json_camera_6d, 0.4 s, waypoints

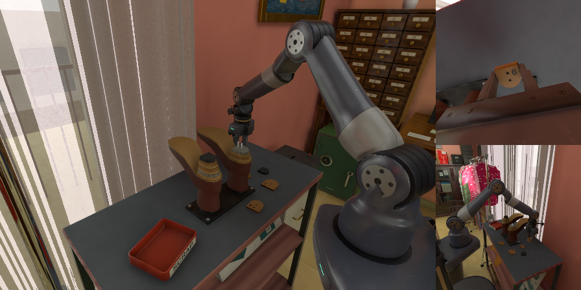R 91 16 1032, -3 89 45, 69 -31 66, 43. Camera 570, 3 -89 -45
{"arm": {"position": [0.091, 0.016, 1.032], "rotation": [-0.726, -0.328, 0.605, 0.688, -0.311, 0.656], "gripper": 0.043}}

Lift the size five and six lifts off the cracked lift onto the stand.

{"arm": {"position": [0.088, 0.055, 1.055], "rotation": [-0.726, -0.323, 0.607, 0.687, -0.314, 0.655], "gripper": 0.033}}
